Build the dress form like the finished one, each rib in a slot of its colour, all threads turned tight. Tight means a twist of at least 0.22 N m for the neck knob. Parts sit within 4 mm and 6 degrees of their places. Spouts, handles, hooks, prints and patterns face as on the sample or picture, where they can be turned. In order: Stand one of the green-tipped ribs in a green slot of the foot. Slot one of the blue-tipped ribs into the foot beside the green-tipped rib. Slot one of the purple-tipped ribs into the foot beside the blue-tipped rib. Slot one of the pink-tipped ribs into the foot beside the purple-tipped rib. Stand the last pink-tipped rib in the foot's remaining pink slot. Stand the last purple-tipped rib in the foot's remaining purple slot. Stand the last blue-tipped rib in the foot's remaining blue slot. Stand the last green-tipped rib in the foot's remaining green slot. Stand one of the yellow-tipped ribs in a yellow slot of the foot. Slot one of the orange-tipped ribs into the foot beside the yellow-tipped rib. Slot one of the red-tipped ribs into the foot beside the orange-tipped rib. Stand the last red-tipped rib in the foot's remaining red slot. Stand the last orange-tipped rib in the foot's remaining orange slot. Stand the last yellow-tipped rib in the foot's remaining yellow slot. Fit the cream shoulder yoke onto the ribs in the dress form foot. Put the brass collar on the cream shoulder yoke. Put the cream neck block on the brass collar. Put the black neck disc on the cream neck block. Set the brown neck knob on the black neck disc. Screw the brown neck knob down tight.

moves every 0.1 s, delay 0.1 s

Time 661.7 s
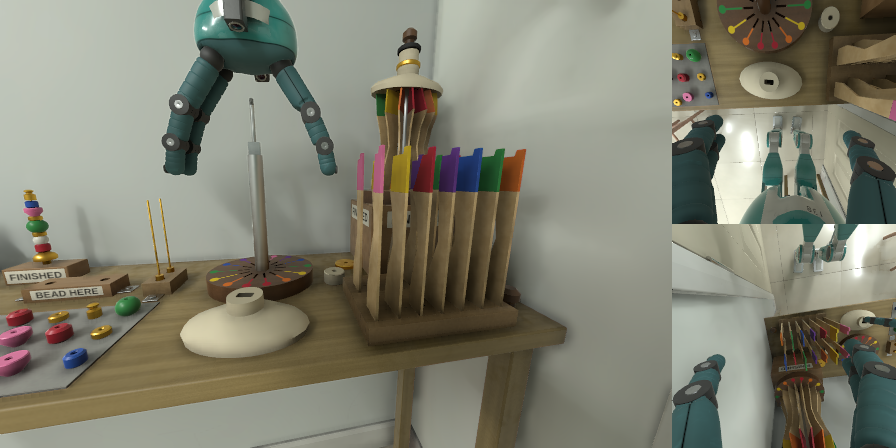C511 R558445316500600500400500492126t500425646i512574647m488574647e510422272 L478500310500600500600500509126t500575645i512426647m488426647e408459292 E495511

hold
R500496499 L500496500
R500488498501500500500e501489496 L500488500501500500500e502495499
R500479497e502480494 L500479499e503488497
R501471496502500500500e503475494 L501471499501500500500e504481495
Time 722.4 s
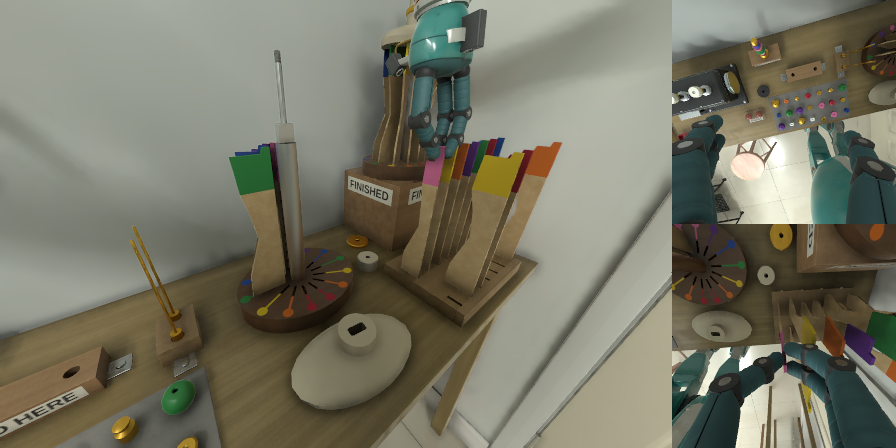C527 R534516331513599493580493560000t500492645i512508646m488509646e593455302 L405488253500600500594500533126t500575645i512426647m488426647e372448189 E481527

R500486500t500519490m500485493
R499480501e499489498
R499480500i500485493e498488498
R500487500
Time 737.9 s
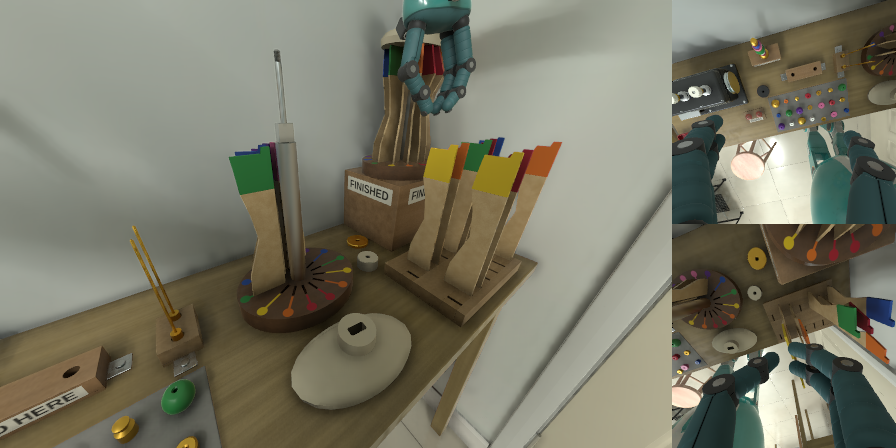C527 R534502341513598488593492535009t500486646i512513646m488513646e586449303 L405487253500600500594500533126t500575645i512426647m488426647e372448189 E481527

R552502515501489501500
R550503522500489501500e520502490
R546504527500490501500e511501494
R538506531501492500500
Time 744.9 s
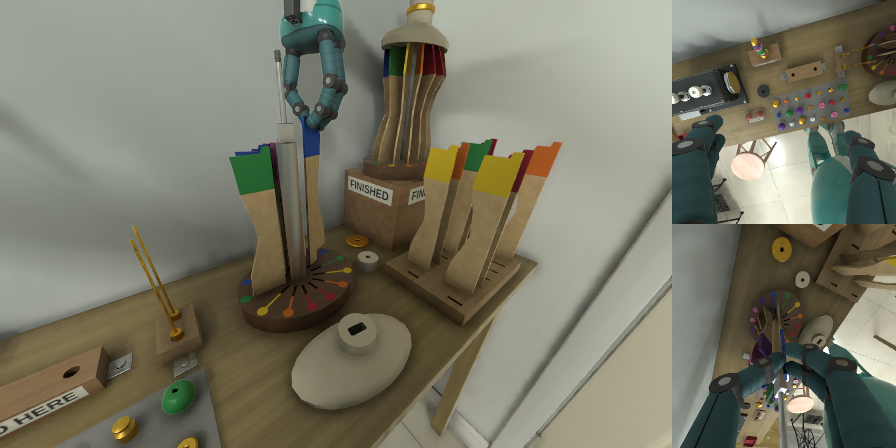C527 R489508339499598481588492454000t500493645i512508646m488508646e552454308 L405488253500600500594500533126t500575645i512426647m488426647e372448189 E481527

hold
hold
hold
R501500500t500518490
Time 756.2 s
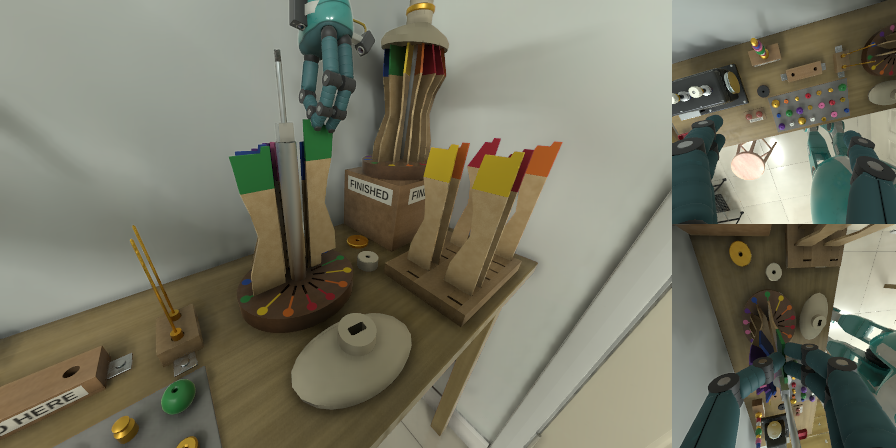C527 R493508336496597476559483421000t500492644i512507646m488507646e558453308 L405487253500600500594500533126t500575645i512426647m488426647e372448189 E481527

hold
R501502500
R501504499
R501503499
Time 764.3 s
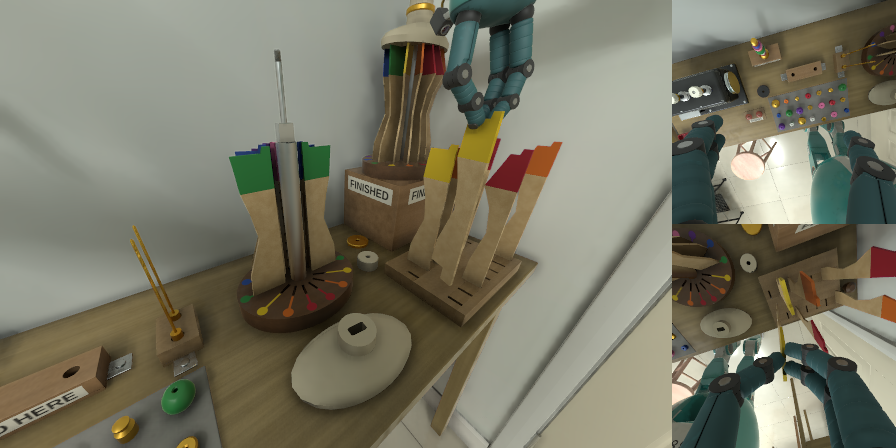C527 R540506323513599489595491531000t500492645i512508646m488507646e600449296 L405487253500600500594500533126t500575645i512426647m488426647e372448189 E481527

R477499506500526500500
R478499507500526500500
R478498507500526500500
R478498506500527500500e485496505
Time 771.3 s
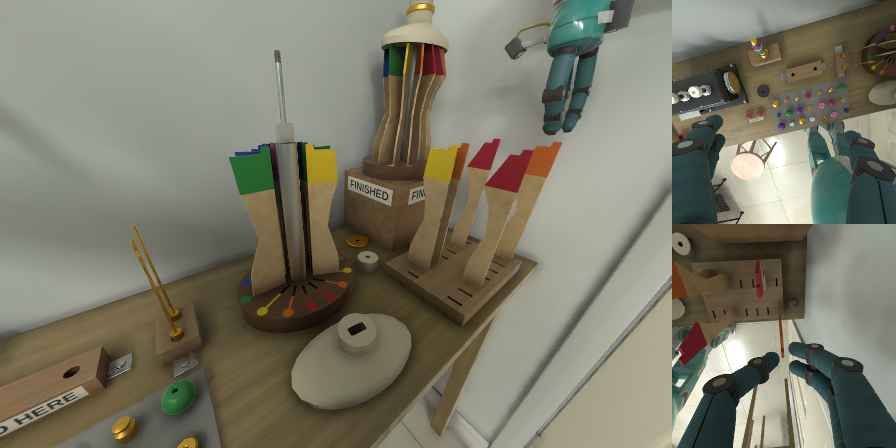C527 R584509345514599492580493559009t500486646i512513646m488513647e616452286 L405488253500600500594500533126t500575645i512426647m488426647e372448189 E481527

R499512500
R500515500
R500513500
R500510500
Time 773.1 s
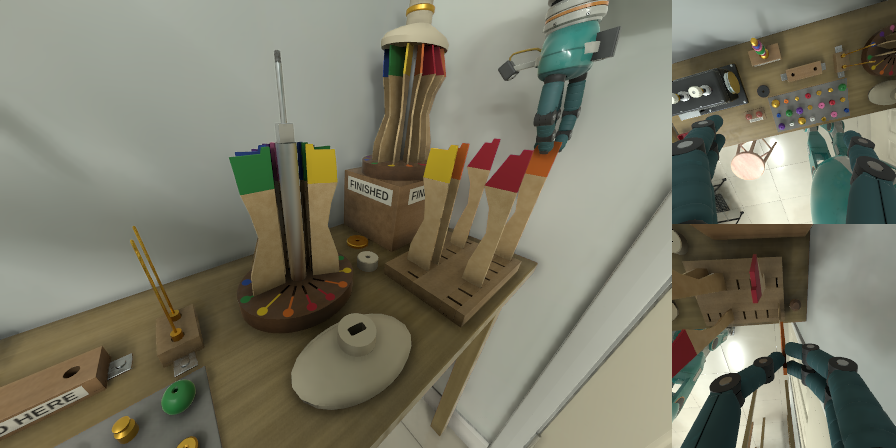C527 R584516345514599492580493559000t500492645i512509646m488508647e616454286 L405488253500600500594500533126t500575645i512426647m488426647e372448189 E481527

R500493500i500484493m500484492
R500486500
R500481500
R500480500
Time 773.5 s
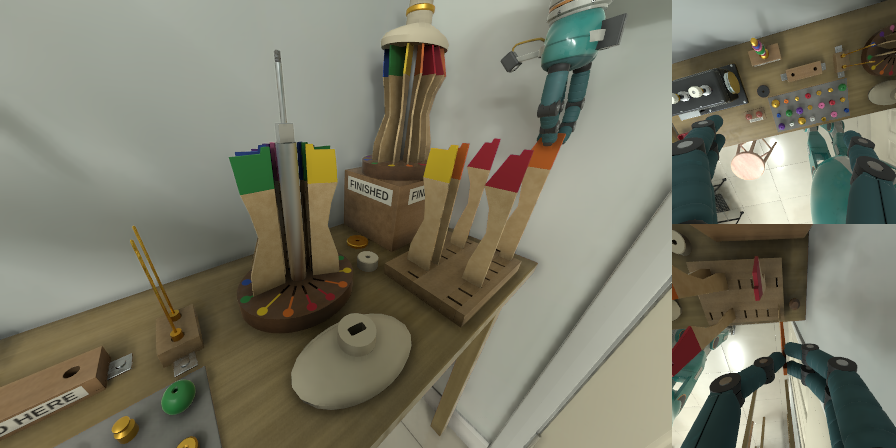C527 R584512345514599492580493559000t500493645i512508646m488508646e616453286 L405488253500600500594500533126t500575645i512426647m488426647e372448189 E481527

R500487500
R500495500
hold
hold
R497498494500505500500
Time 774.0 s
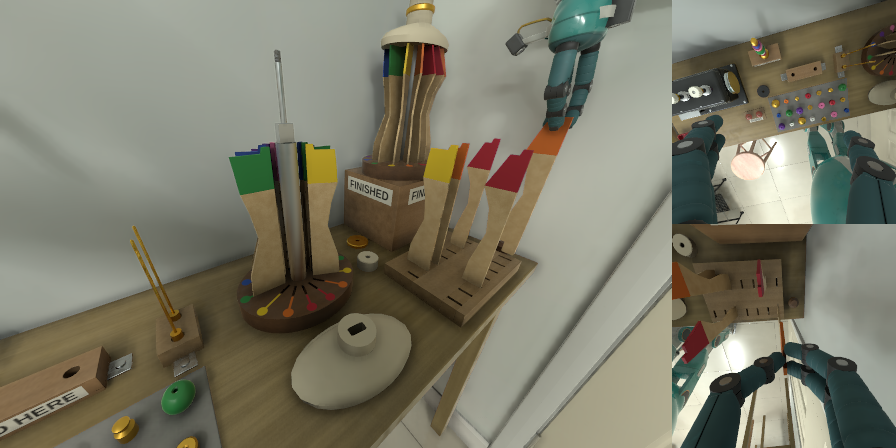C527 R584508345514599492580493559000t500493645i512508646m488508646e615452286 L405488253500600500594500533126t500575645i512426647m488426647e372448189 E481527

R493495487500511500500
R490495479500518499500
R487497472500523499500
R485498471500526499500
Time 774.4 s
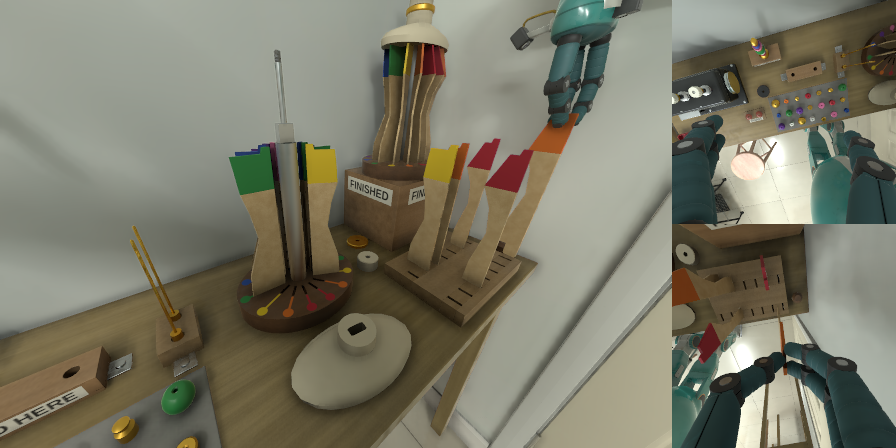C527 R581506339513599491589493546000t500493645i512508646m488508646e617451284 L405488253500600500594500533126t500575645i512426647m488426647e372448189 E481527

R484497472500528500500
R483498473499529500500
R482498474499529500500
R482498475499529500500
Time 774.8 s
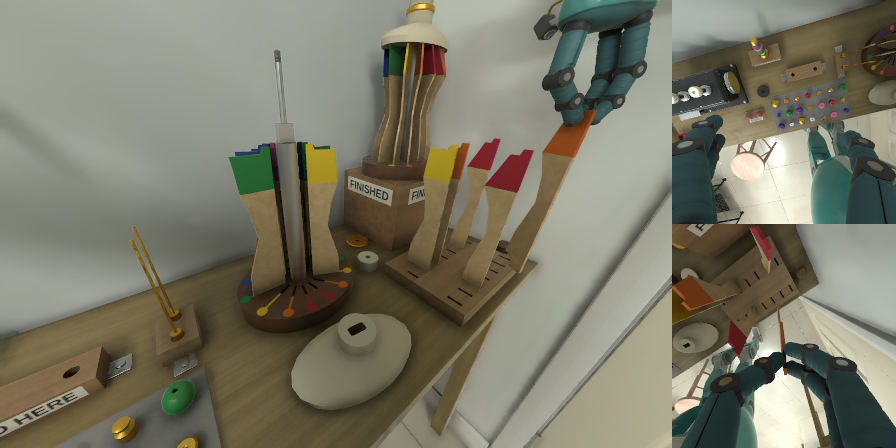C527 R574506327509599486599492507000t500493645i512508646m488508646e620450280 L405488253500600500594500533126t500575645i512426647m488426647e372448189 E481527

R481498477499528501500e504494494
R479499480499528501500
R476499482499529500500
R473500485498529500500
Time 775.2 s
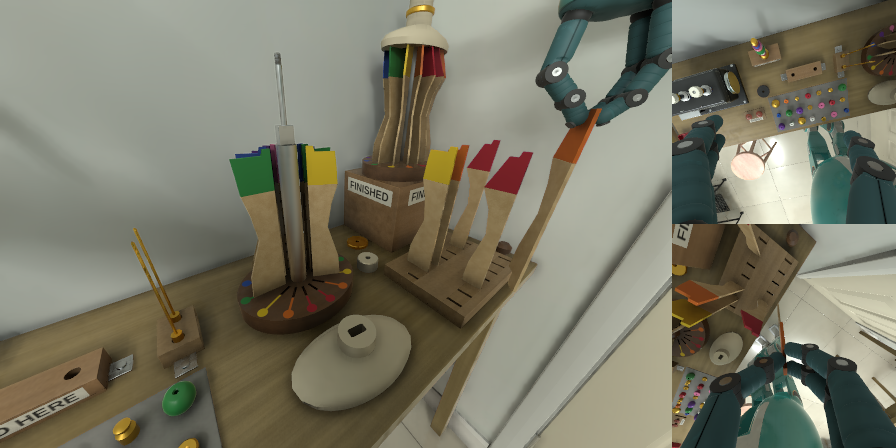C527 R566505317501599484594493466000t500493645i512508646m488508646e622449277 L405488253500600501594500533126t500575645i512426647m488426647e373449189 E481527

R470498490499528501500
R467499494499528501500
R464500497499528501500
R460499501500529501500e483495516
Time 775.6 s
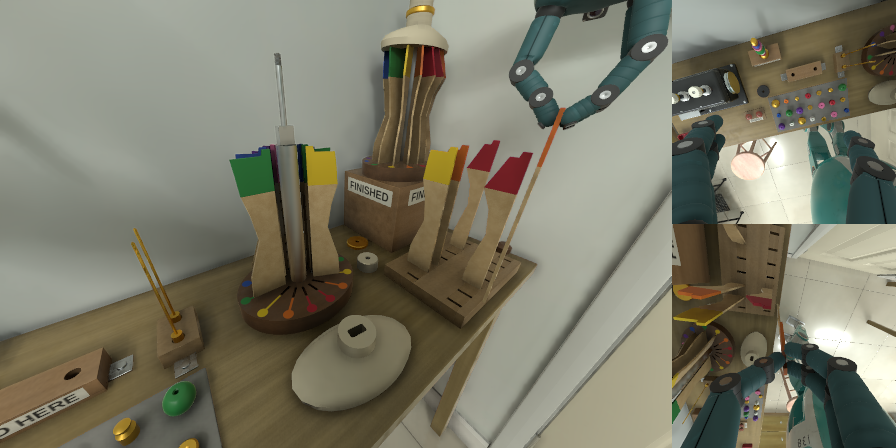C527 R553505312493598483571493430000t500493645i512508646m488508646e619448280 L405488253500600500594500533126t500575645i512426647m488426647e372449189 E481527

R456499505500529501500
R452500508500528501500
R449499511500528501500
R448501514500528501500
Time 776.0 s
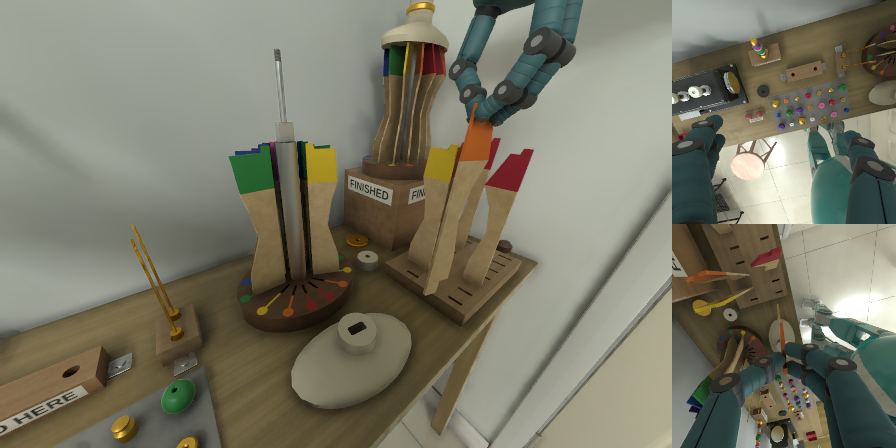C527 R534504313486598488536494407000t500493645i512508646m488508646e610446288 L405487253500600500594500533126t500575645i512426647m488426647e372448189 E481527

R447502515500527501500
R448503515500525501500
R450504516500522501500e458496518
R460506513500517501500
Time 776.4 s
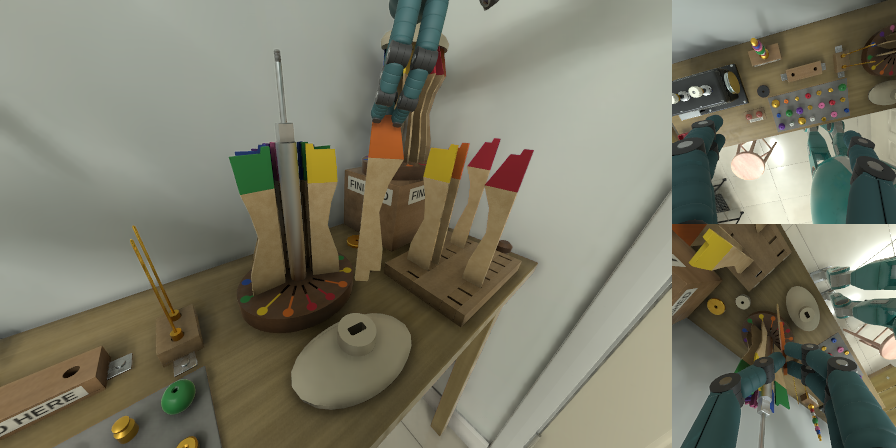C527 R510505319481598494498494400000t500493645i512508646m488508646e593446299 L405487253500600500594500533126t500575645i512426647m488426647e372448189 E481527

R470507510501513500500
R481508506501508500500
R489509503500504500500
R496507502
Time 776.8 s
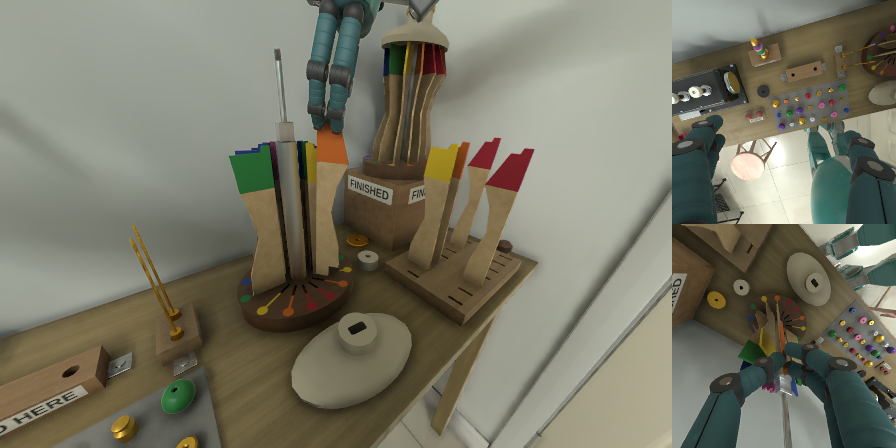C527 R496507324480598498478494403000t500493645i512508646m488508646e580445303 L405487253500600500594500533126t500575645i512426647m488426647e372448189 E481527

hold
hold
hold
R500501499
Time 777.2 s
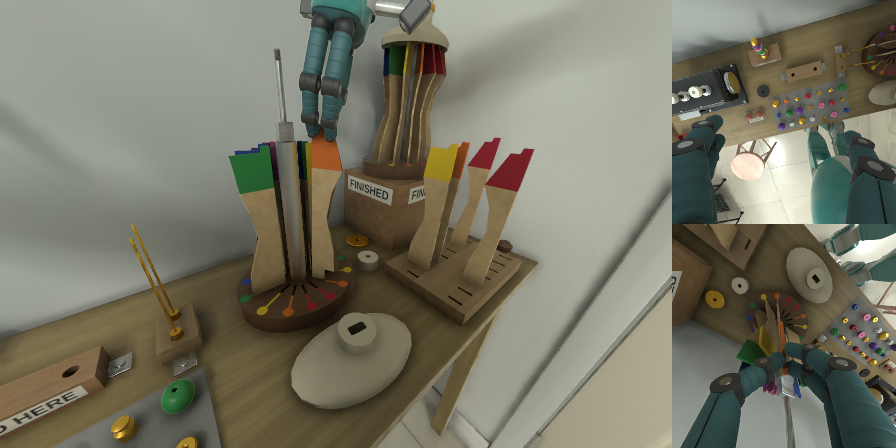C527 R495509324480598498477494403000t500493645i512508646m488508646e579446304 L405487253500600500594500533126t500575645i512426647m488426647e372448189 E481527

hold
R500501499
hold
R500504500
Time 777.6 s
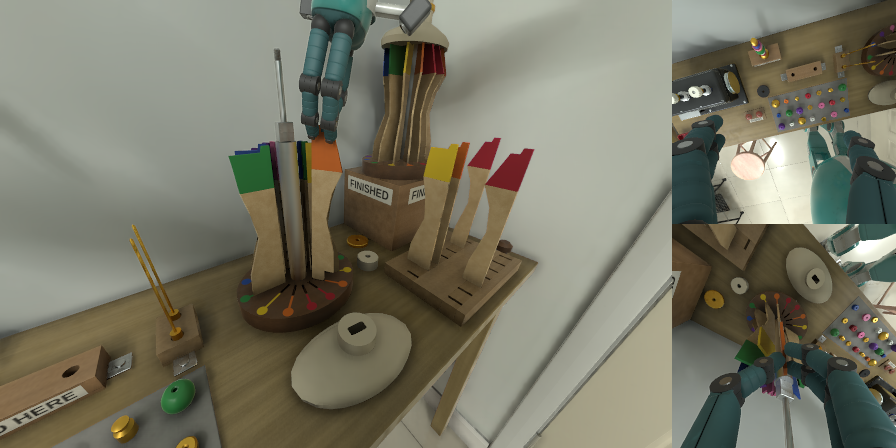C527 R495510324480598498477494403000t500493645i512508646m488508646e579446304 L405487253500600500594500533126t500575645i512426647m488426647e372448189 E481527

R500506500
R500505500
hold
hold
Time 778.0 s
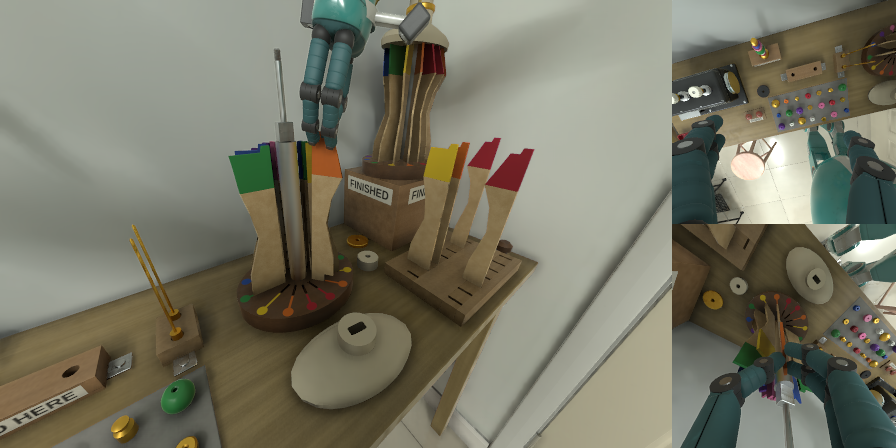C527 R495511324480598498477494403000t500493645i512508646m488508646e579447304 L405487253500600500594500533126t500575645i512426647m488426647e372448189 E481527

hold
R500503500
R500506501
R500508501
R500507501500500501500
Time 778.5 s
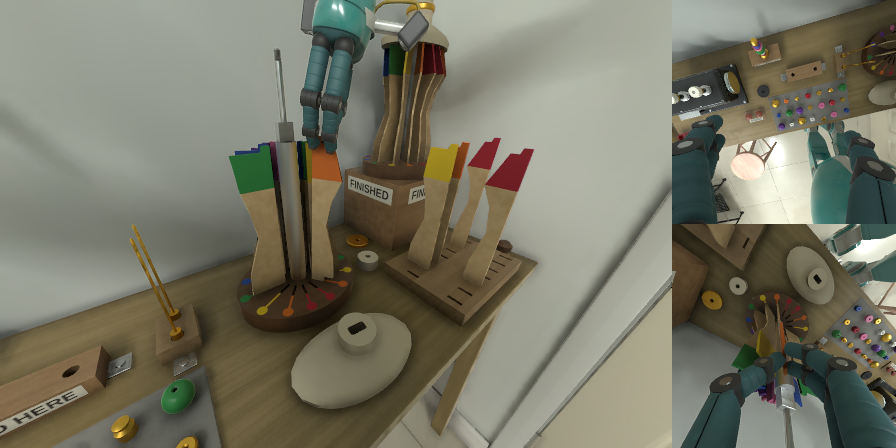C527 R495513324480598498477494403000t500493645i512508646m488508646e579447304 L405487253500600500594500533126t500575645i512426647m488426647e372448189 E481527

R500504500
Rt500519490i500484492m500484492
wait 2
R500502500t500510496i500492497m500492497
Rt500501500i500500501m500500501
R500497499t500499500i500502500m500502500
R501491499t500497500i500503500m500503500
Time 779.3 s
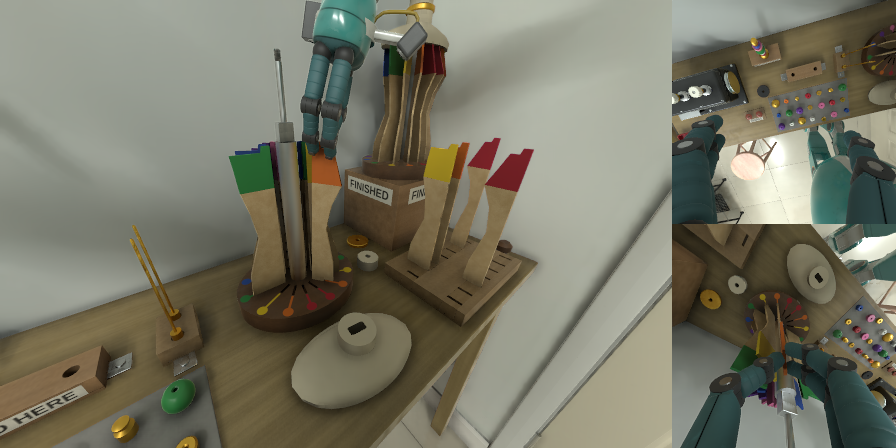C527 R495514325479598498477493403000t500492645i512508646m488508646e579448305 L405487253500600500594500533126t500575645i512426647m488426647e372448189 E481527

R503482500500496500500t500497499i500503499m500503499
R508476500499491500500t500497500
R515479501499483499500t500497500
R521485502499477499500
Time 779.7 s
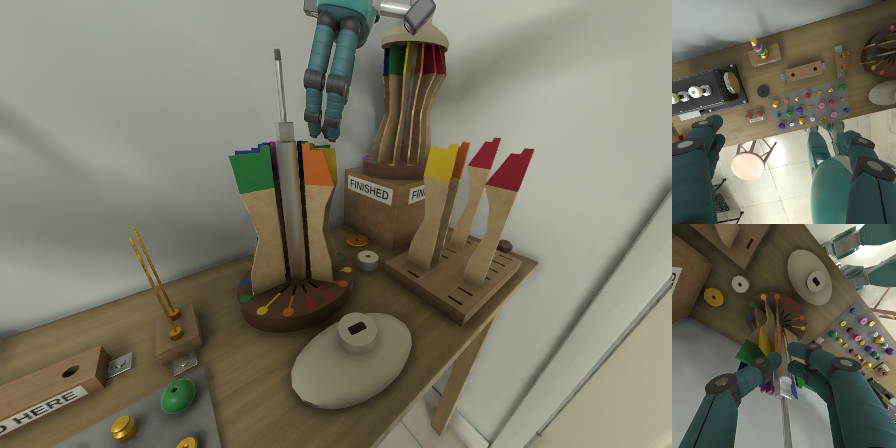C527 R496509324479598497481493402005t500489645i512511646m488511646e581446304 L405487253500600500594500533126t500575645i512426647m488426647e372448189 E481527

R524491502499473499500t500498500m500501500
R525495501499472500500
R525497500500472500500
R525497500501472499500e510500496
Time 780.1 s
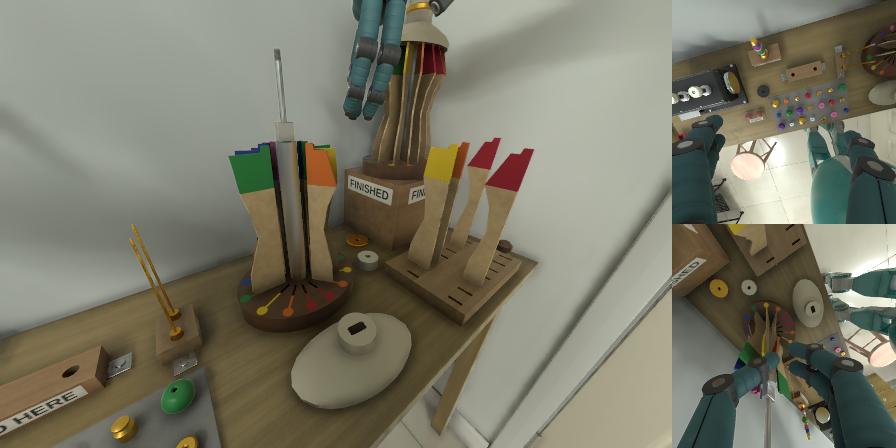C527 R505503325483598489516492402009t500486645i512513646m488512646e586447302 L405487253500600500594500533126t500575645i512426647m488426647e372448189 E481527

R525498500501471499500e509499496
R524499501501471499500
R524501500501471499500
R525499501501471500500
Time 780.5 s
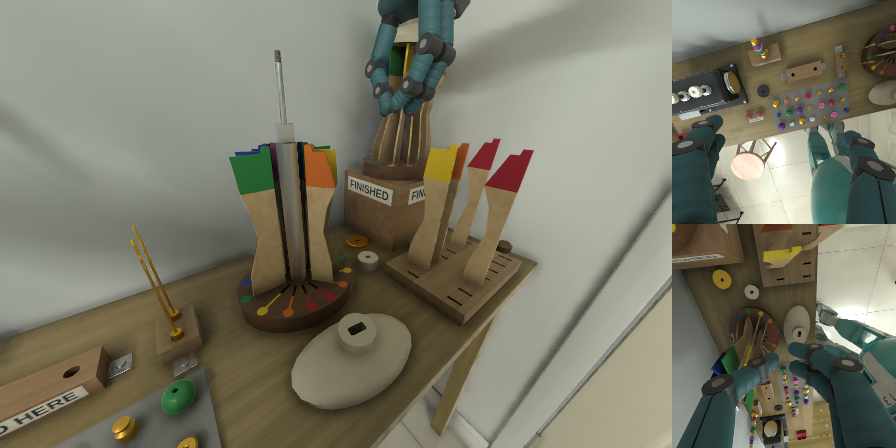C527 R516502325490598484555492417010t500486645i512513646m488513646e590448301 L405487253500600500594500533126t500575645i512426647m488426647e372448189 E481527

R525500500501472500500
R525500500501472500500
R524500500501471500500
R524501500501472500500
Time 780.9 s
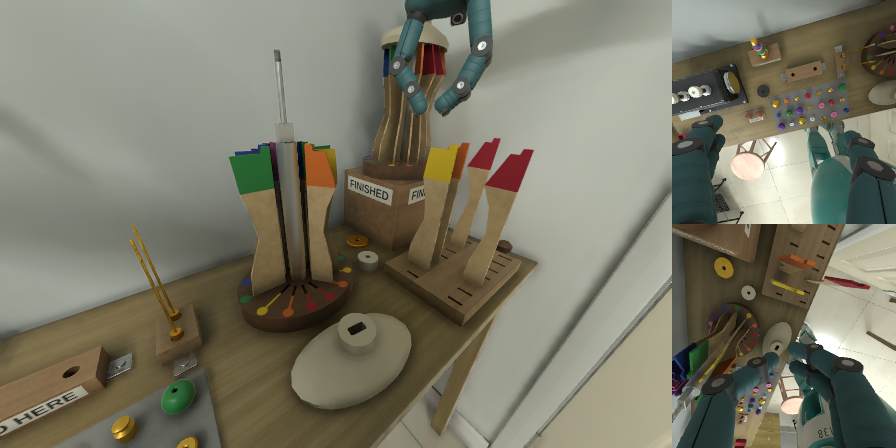C527 R529502325498599483587493451010t500486645i512513646m488513646e596449299 L405487253500600500594500533126t500575645i512426647m488426647e372448189 E481527

R524501500501472500500
R525501500501471500500e513498492
R525502499501471500500
R525502499500472500500
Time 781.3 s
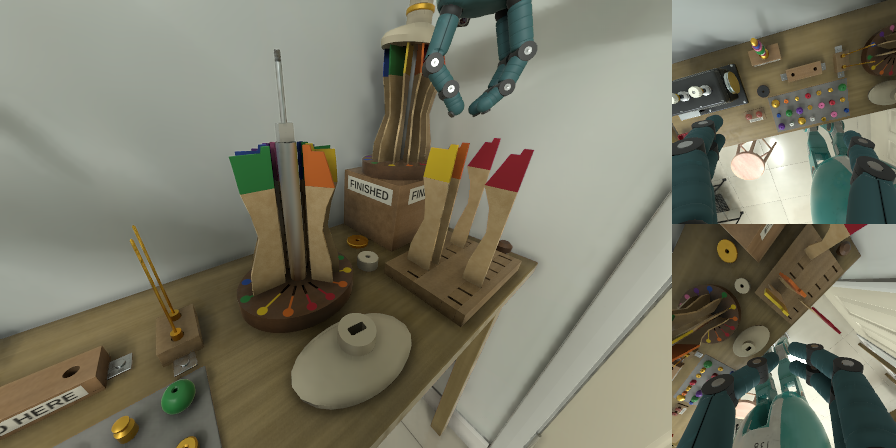C527 R540503325505599485599493491010t500486645i512513646m488513646e601450296 L405487253500600500594500533126t500575645i512426647m488426647e372448189 E481527

R525502500500472500500
R524504500500472500500
R523506500500473500500
R522507499500475500500
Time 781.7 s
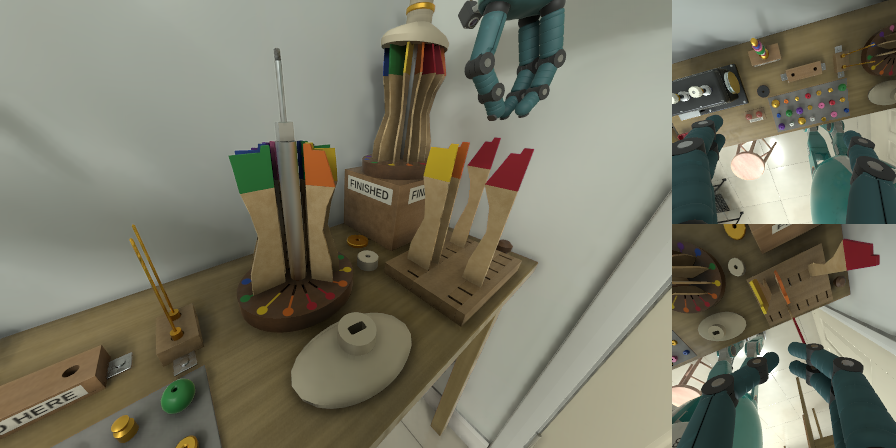C527 R551504325511599489594493533010t500486645i512513646m488513646e608450292 L405487253500600500594500533126t500575645i512426647m488426647e372448189 E481527

R516510500500481500500
R510512500500488500500
R504509500
R501503500500499500500
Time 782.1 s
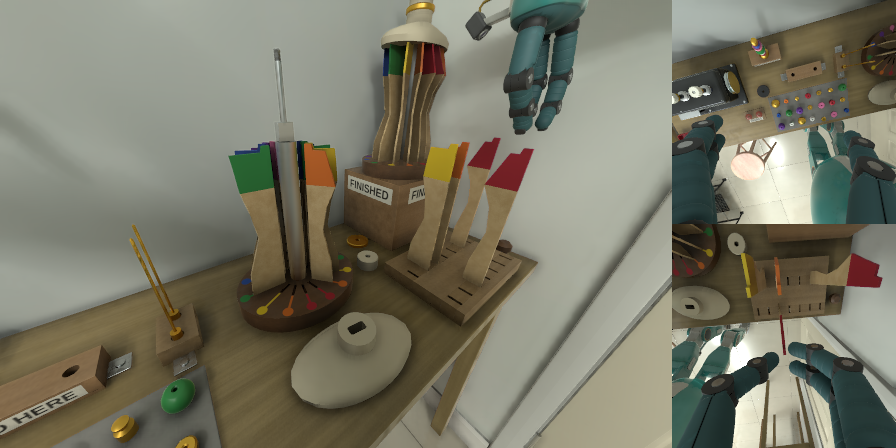C527 R558508325514599493581493559010t500486645i512513646m488513646e613452288 L405487253500600500594500533126t500575645i512426647m488426647e372448189 E481527

hold
hold
R500507500
R501513500
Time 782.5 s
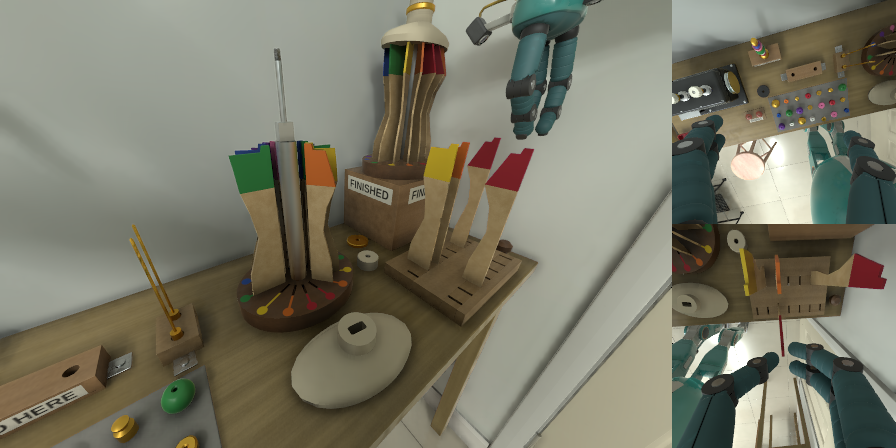C527 R558509325514599493580493559010t500486645i512513646m488513646e613452288 L405487253500600500594500533126t500575645i512426647m488426647e372448189 E481527

R501515499
R500513499
R500510500
R500507500
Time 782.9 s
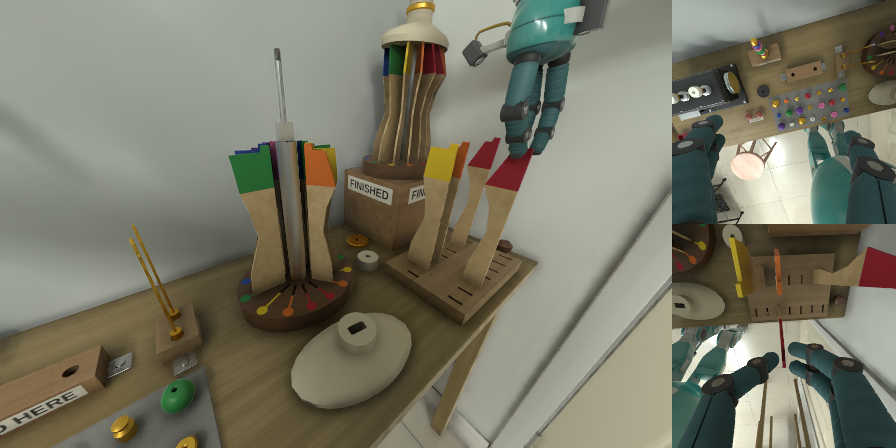C527 R558515325514599493580493559010t500486645i512513646m488513646e613454288 L405487253500600500594500533126t500575645i512426647m488426647e372448189 E481527

R500504500
hold
hold
Rt500504500i500497500m500496500
Ri500496500
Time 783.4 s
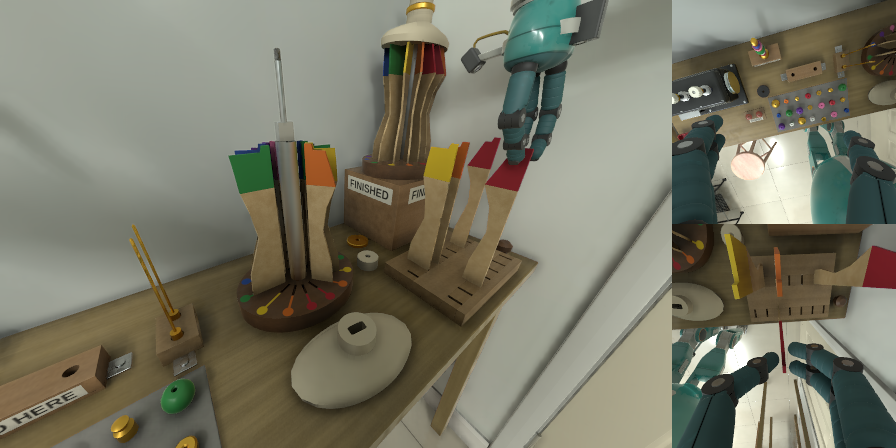C527 R558516325514599493580493559009t500486645i512513646m488513646e613454289 L405487253500600500594500533126t500575645i512426647m488426647e372448189 E481527

Rt500505500m500495500
Rt500505500i500496500m500495500
Rt500502500i500496500m500495500
Rt500503499i500498500m500497499
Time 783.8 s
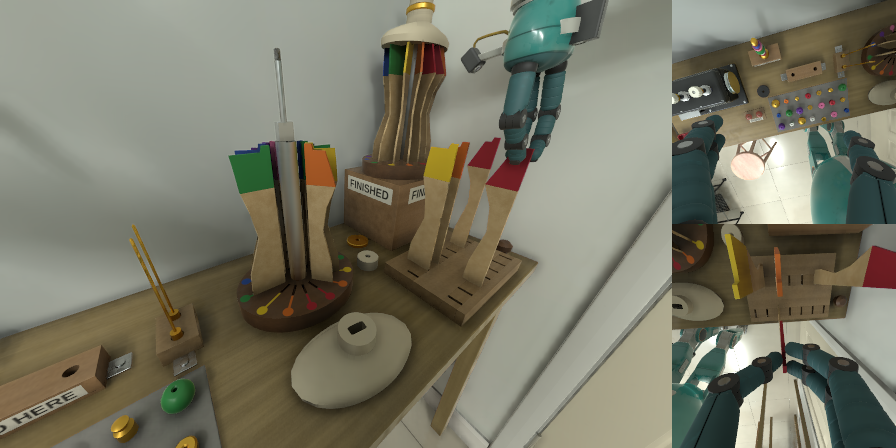C527 R558516325514599493580493559001t500491646i512509647m488509647e613454289 L405487253500600500594500533126t500575645i512426647m488426647e372448189 E481527

Rt500511495i500493497m500492496
Rt500519490i500488494m500487493
R500499500t500521488i500485492m500485492
R500493500t500521488i500484492m500484492
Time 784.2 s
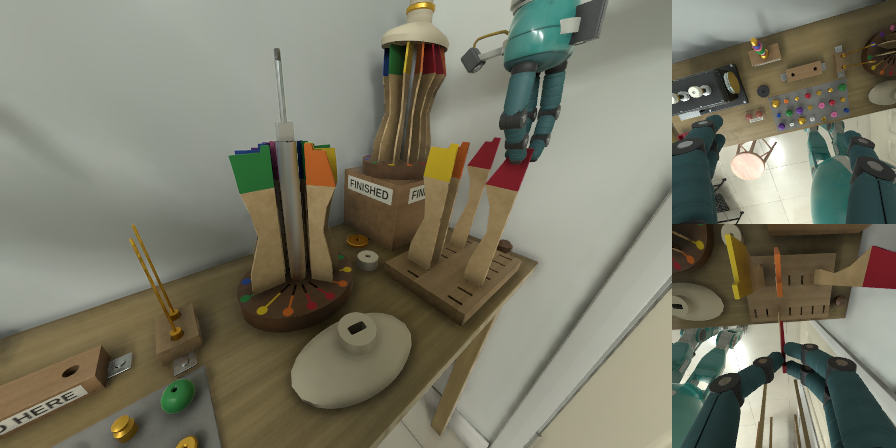C527 R558516325514599493580493559000t500492645i512508646m488507646e613454289 L405487253500600500594500533126t500575645i512426647m488426647e372448189 E481527

R500486500t500520489e499492498
R500481500
R500479500
R500488500
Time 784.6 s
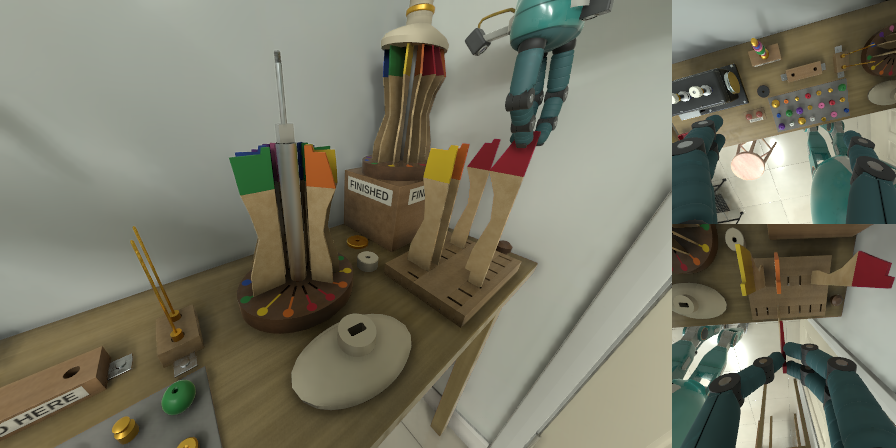C527 R558510325514599493580493559000t500492645i512508646m488507646e613452288 L405488253500600500594500533126t500575645i512426647m488426647e372448189 E481527

hold
hold
R496497499500505500500
R491495498500511500500
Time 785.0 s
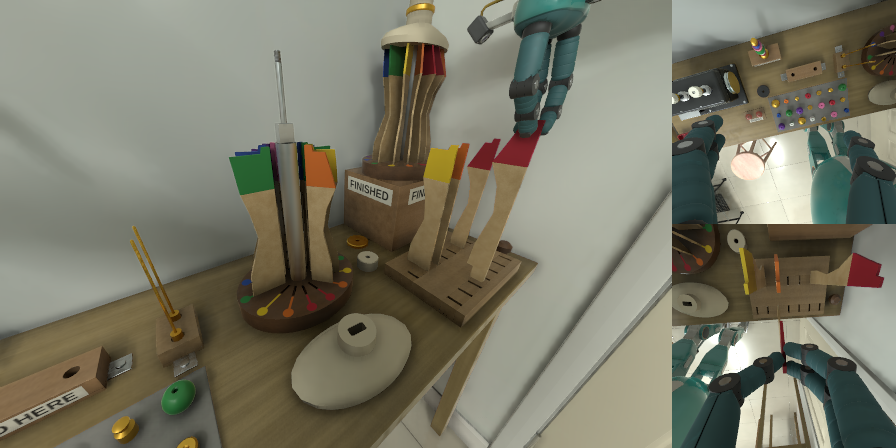C527 R558508325514599493581493559000t500492645i512508646m488507646e613451288 L405488253500600500594500533126t500575645i512426647m488426647e372448189 E481527

R486495497500517500500
R482496496500522499500
R480497495500525499500
R479498495500527500500
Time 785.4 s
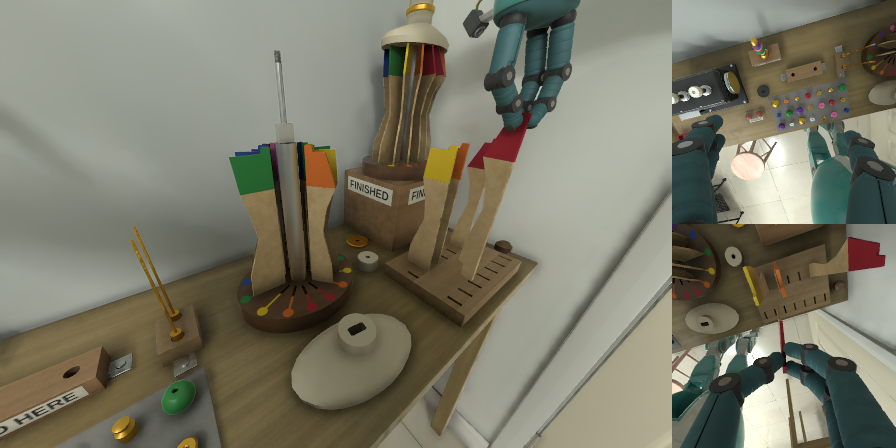C527 R552506323512599489594493534000t500492645i512508646m488507646e610451290 L405488253500600500594500533126t500575645i512426647m488426647e372448189 E481527

R480499496500527500500
R480499497499527500500
R481499498499527500500e491496505
R481499497500527500500
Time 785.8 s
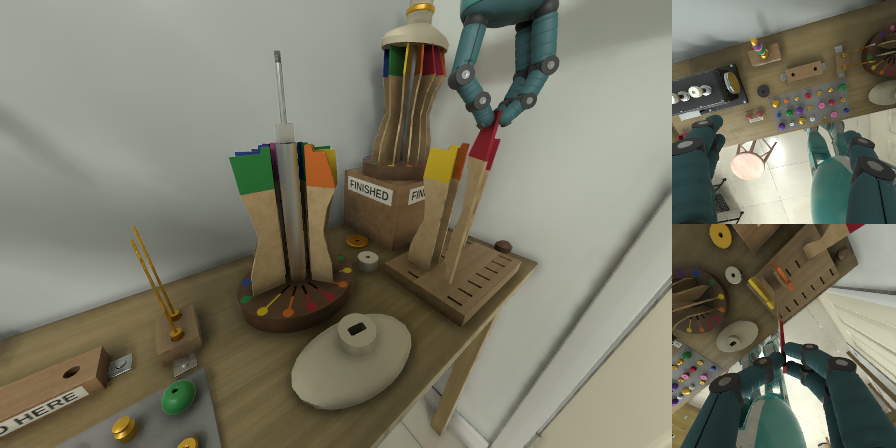C527 R544506322507599485600493500000t500492645i512508646m488507646e605451294 L405488253500600500594500533126t500575645i512426647m488426647e372448189 E481527

R481498497500527500500
R481499497499527501500
R481499498499527501500
R481499498499527500500
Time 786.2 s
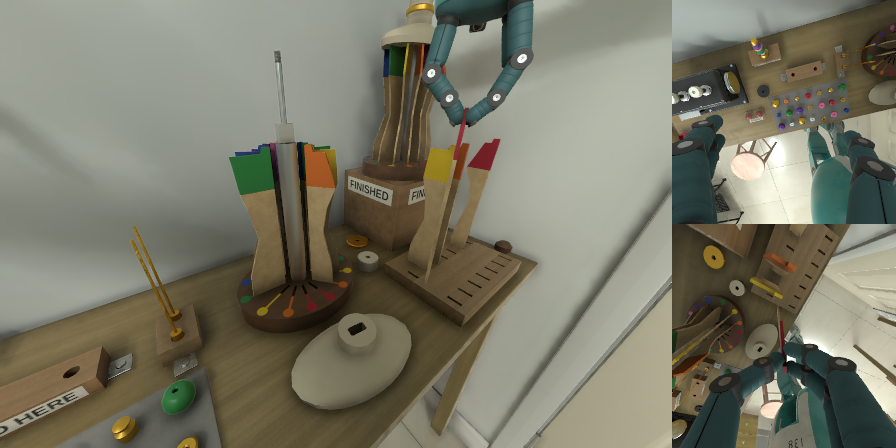C527 R534505320499599483589493456000t500492645i512508646m488507646e602450295 L405488253500600500594500533126t500575645i512426647m488426647e372448189 E481527

R481499498500527500500
R481499497500527501500
R481499497500527501500
R481500497499527501500e495494501
